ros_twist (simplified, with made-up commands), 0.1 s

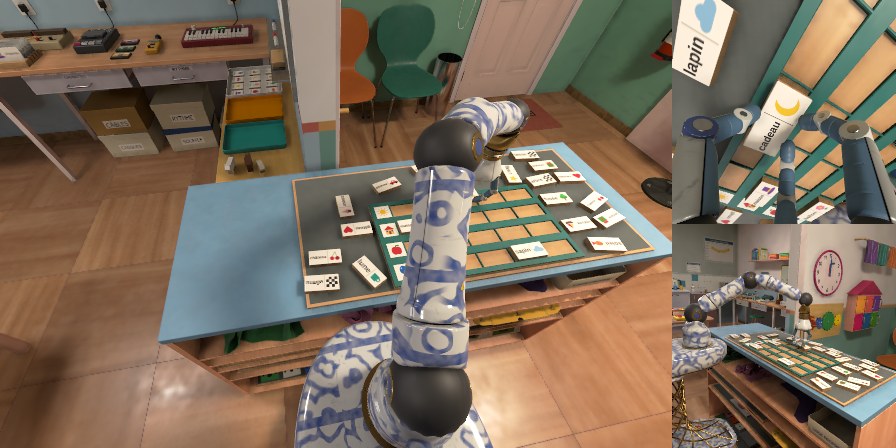R 517 -341 58, 1 1 -100, -100 -2 -1, 42, tips 0 -37 147, 19 15 144, -20 16 144. Base. Camera 14 137 663, 61 -11 -79, -18 -98 0

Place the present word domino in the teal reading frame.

twist: {linear: {x: -0.001, y: 0.000, z: -0.003}, angular: {x: 0.00, y: 0.00, z: -0.06}}
gripper: {position: 0.027}
thumb: {thumb_x: 0.000, thumb_y: 0.000, thumb_z: 0.000}
index: {index_x: 0.000, index_y: 0.000, index_z: 0.000}
middle: {middle_x: 0.000, middle_y: 0.000, middle_z: 0.000}
cmd_vel: {linear: {x: 0.000, y: 0.000}, angular: {z: 0.00}}
